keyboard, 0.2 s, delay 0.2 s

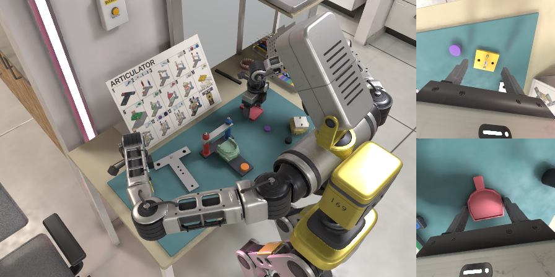R 178 1114 1072, 0 100 0, 62 0 78, 77. L -226 1080 706, 0 100 0, -36 0 93, 74. Base. Camera 1138, 0 77 64, 100 1 0

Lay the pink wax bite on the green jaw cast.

R> r9 x12
